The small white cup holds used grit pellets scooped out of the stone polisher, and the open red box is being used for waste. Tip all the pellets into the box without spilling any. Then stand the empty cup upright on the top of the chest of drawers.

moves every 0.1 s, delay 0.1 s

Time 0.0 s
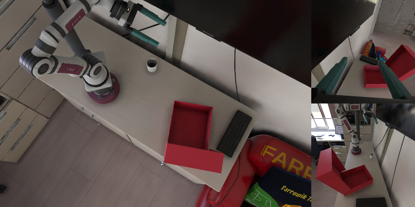C574 R505696370586542469470491405080

hold
R503506499499499501500
R509516498498497501500
R514528497497494502500
R517538497497492504500
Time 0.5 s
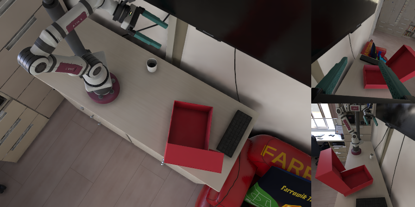C574 R508701369586542471473489404080

R520545498496490505500
R522548498496488506500
R522550499497485507500
R522551501497484507500
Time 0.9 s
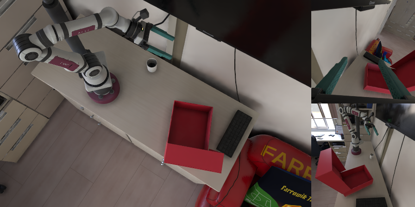C574 R517721368586547482490481402080

R521548504497483507500
R519544506498482508500
R515540506498481508500
R510536506499481507500
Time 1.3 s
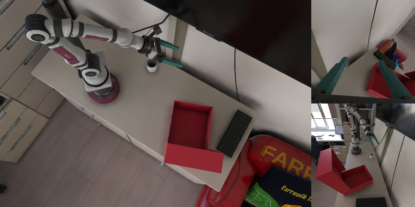C574 R526740370583556501517478404080

R506533506499481506500
R502531506499481506500
R498529505500481506500
R495527504501481506500
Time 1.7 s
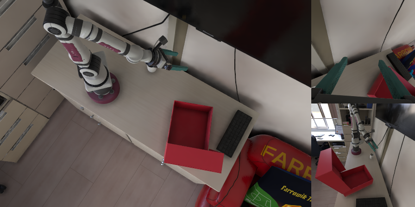C574 R528754372574564523545479413080

R492525503501482505500
R490524502501482504500
R488523501501481504500
R485522501501481504500
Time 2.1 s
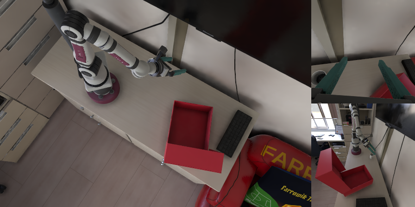C574 R524765373560568542568484429080

R483522501502481504500
R482521500503481504500
R481521500503481504500
R480521500503482503500
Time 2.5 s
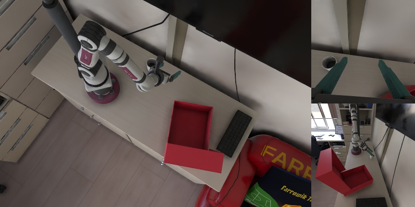C574 R517774373541569560587491451080

R479521501503482503500
R478521501503481503500
R477522502504481503500
R476523504504482503500
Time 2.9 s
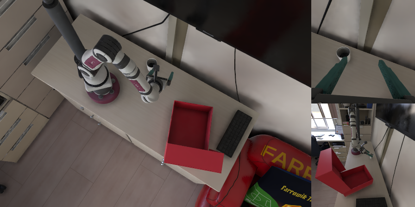C574 R507783374520566572597496477080

R477523506504483502500
R480524509504484502500
R484522512503487501500
R488518513502491501500
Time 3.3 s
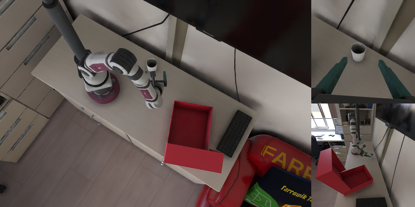C574 R498794377499561579600500501080

R492512509501495501500
R497505504500498500500
hold
R500500500
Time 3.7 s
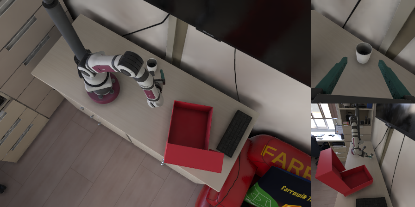C574 R495798380494560580600500508080

hold
R500505507
R500513519
R499519527
R498522531500500500496
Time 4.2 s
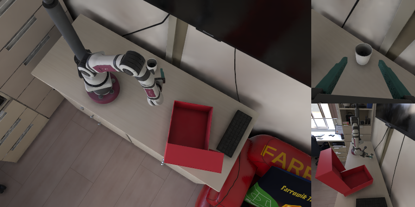C574 R495801384493560580600500508080

R497522530
R498519525500500500496
R499514518500501500496
R499509512
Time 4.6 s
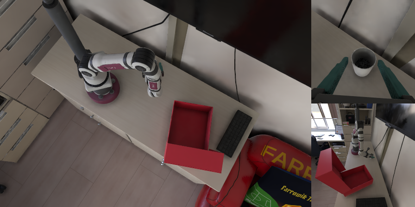C574 R494810397493560580600500509076

R499504507500500499496
hold
hold
R500500500500501500496
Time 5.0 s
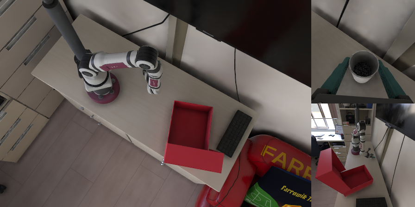C574 R494812400493560580600500509068

hold
R500500499500500500496
hold
R500500500500500500496
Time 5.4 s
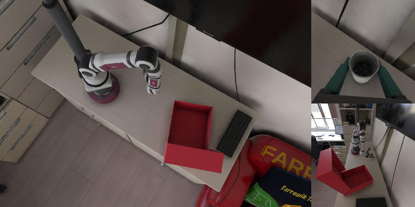C574 R494812400494560580600500508060

hold
R500500500500500500496
hold
R500500500500500500496
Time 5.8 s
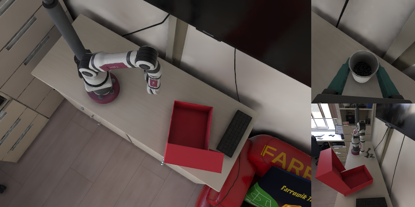C574 R494812400494560580600500508053

hold
R500500500500500500496
R500496500500500500505
R500489500
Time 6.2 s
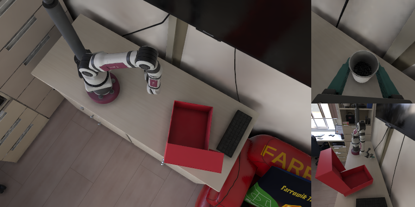C574 R494812400494560580600500508053

R501481500
R500475501
R499476501
R500482500
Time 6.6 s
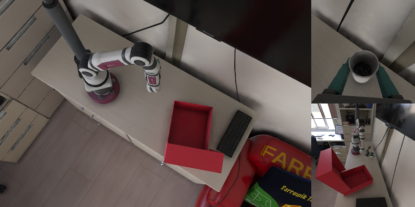C574 R494806400494561579600500508053

R500490500
hold
hold
R501499499
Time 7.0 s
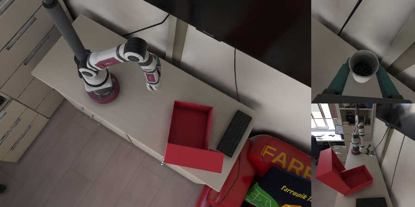C574 R494800400494560580600500508053

R507496494500504501500
R515492488501508501500
R521488481502512501500
R525485477502515502500
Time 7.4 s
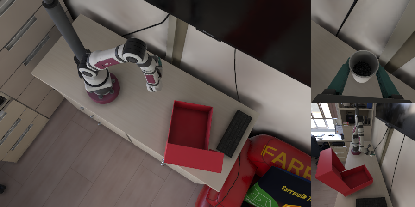C574 R497798398498560580600501502053

R528483474502517502500
R530482471502519502500
R530482470503519503500
R529481470504519503500
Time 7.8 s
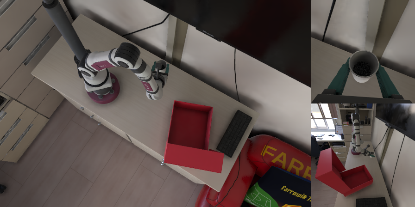C574 R509791386516557580597504477053

R527482470504519503500
R525483471505519504500
R524484472506519505500
R523484473506518505500
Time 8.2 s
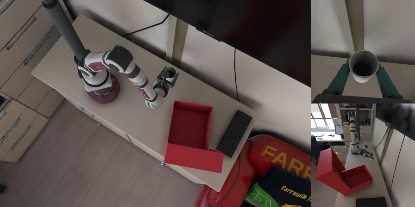C574 R520783373535554577587512452053

R520486474507517505500
R519487475508517505500
R518488477509517505500
R516490478510516506500
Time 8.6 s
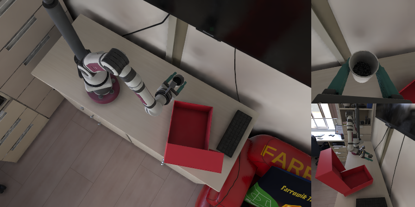C574 R530777362550549571570525433053

R514492480511515506500
R513493480511515506500
R512494482511514506500
R512495483512514506500
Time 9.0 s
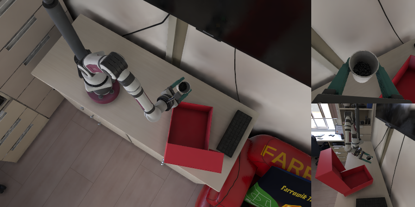C574 R536773352562543566550542425053

R511496484512513506500
R510498484513513507500
R510499485513513507500
R509500486513513506500
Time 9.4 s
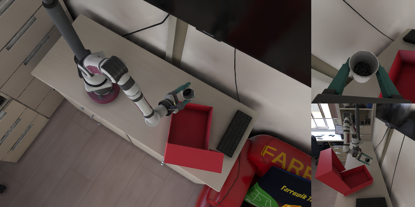C574 R541771345570538560530560426052

R509501486513513506500
R509502486513512507500
R509503487513512507500
R508504488514512506500
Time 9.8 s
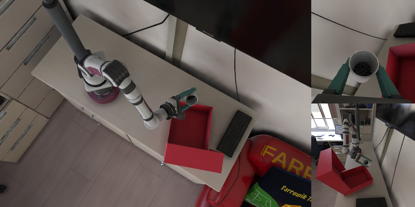C574 R545771339577534553510576436052

R507505489514512506500
R507506490514512507500
R507506492514512507500
R506506493514511506500
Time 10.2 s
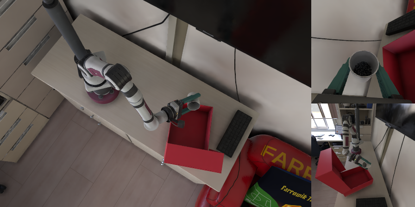C574 R548774334583531546492588454052

R505506493515511506500
R505506494515511505500
R505505495515511505500
R505504496515510505500
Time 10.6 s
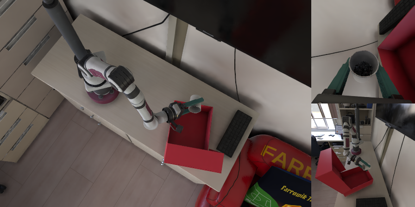C574 R551776331588529539478595477052

R504503496516510505500
R503503496516510504500
R502502496516510503500
R502501495516509503500
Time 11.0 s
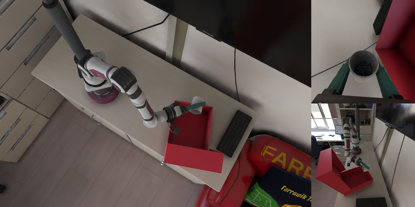C574 R552778329591527532470595504052

R502500495517509503500
R501499495517509502500
R500498495517508501500
R500497495518508501500
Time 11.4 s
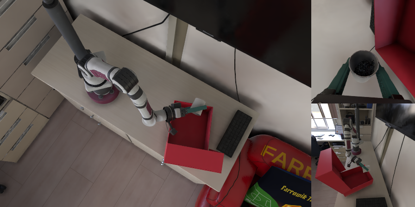C574 R553778327594524525469589532052

R499495494518507500500
R499493494518507499500
R498493495517506499500
R498492496516505498500
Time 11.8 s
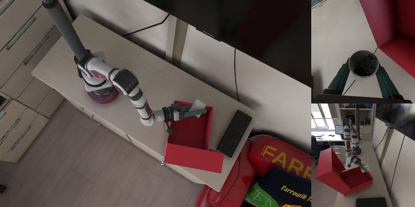C574 R553776325596517520474577558052

R498492496514505498500
R498492496513504498500
R498492497511503498500
R499493497510503499500
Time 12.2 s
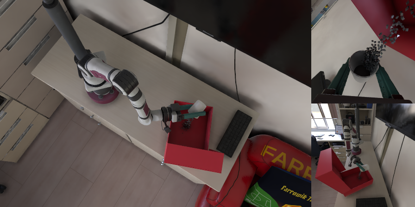C574 R552773323598511516481563576052

R499495498508503499500
R499496499505502499500
R499497499503501499500
R500499499
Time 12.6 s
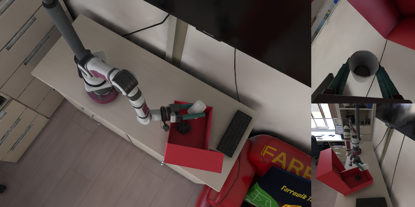C574 R551770322599508513485553583052

hold
hold
hold
R495499502496498500500
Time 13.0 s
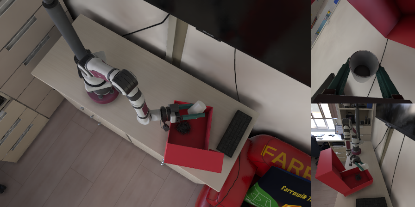C574 R551770322599507513485552584052

R490498504492497500500
R485498505489496499500
R482498506486495499500
R480497506484494498500
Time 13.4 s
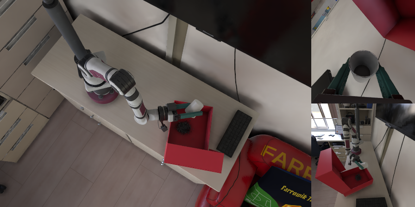C574 R547769323598508516482561577052

R479497506483494498500
R479498506482494498500
R479498506482493498500
R480498505483493498500
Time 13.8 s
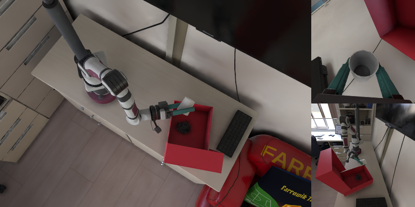C574 R538768326597511522479579558052

R481499505483494497500
R482500504483494497500
R483500503483493498500
R484500503482493498500
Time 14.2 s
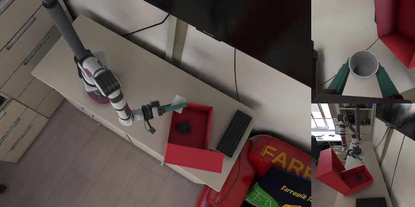C574 R530768328595513527477591534052

R484501502482493497500
R484502502483493497500
R485503502483493498500
R485504501483494498500
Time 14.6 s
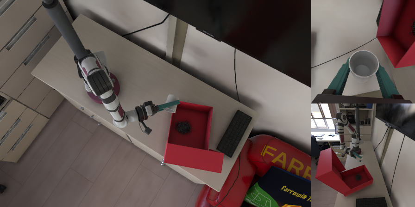C574 R522768329593518533479598506052

R486505500483494497500
R486506500483493498500
R487506500483493498500
R487507499483493498500
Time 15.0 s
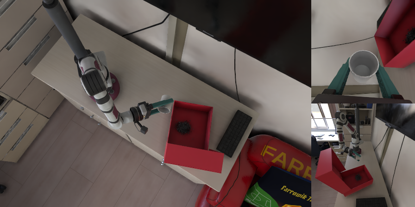C574 R516770329590524536483596479052

R487508499483493498500
R488509498483493498500
R489509498483493498500
R489510497483493498500
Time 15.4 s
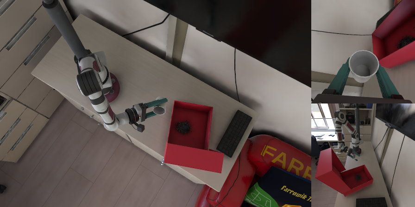C574 R510774329587530538490588453052

R490511496483493498500
R490511496483493499500
R491512496483493499500
R491513495483493498500
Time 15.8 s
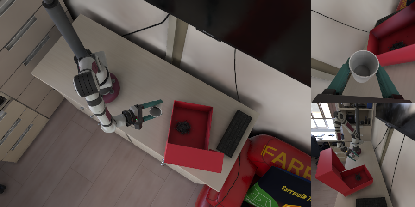C574 R506778327584537539499573431052

R492513494483493498500
R493513494483492499500
R493514494483492499500
R493515493483493498500
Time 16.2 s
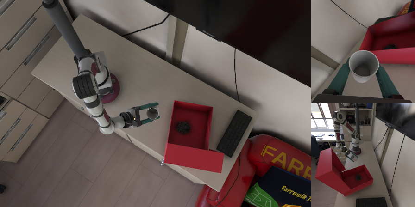C574 R502784325581545537510553416052

R494516493483493498500
R495517492483492499500
R496517492483492499500
R496520492484492499500
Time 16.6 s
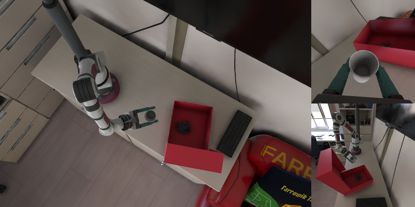C574 R500791322579552534521529407052

R497522491484492499500
R498524492485493500500
R498526493488494500500
R499525496492496500500
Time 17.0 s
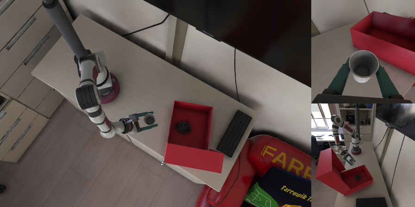C574 R498800318576558531533507406052

R500522498496498500500
R500516499
R499512500
R500508500
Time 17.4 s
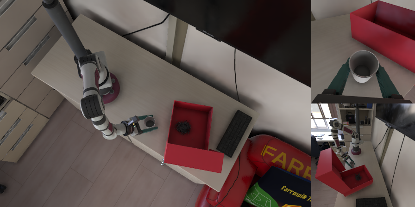C574 R498810317575560530537500407052

R500505500
hold
hold
R500500500
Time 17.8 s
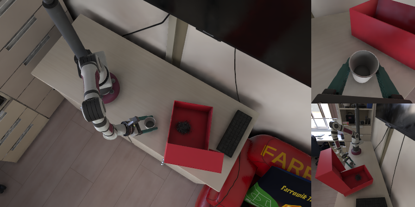C574 R498812317575560529537500407052

hold
hold
hold
R500500500500500500528
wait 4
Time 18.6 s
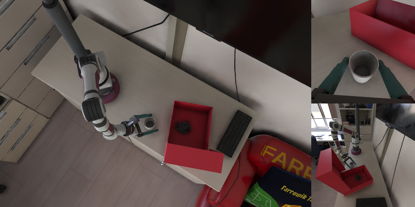C574 R498812317575560529537500407080

hold
R498498499
R491493496
R482486493
R474477490
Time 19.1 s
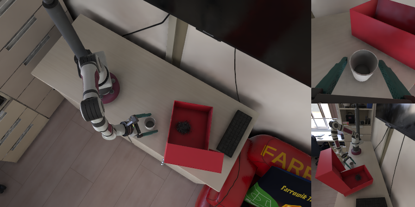C574 R496811316575560529537500407080

R469471488
R468468488
R472469490
R481476492
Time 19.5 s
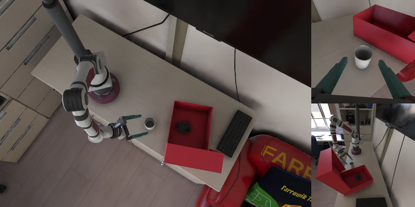C574 R484799311575560529536499407080

R489484495
R495493498
hold
R500500500
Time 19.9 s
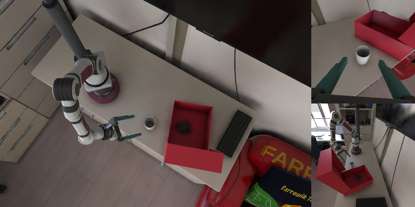C574 R478792309575560529536500407080

hold
hold
hold
hold
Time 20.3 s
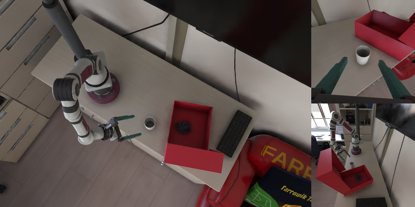C574 R478792309575560529537500407080

hold
hold
hold
hold
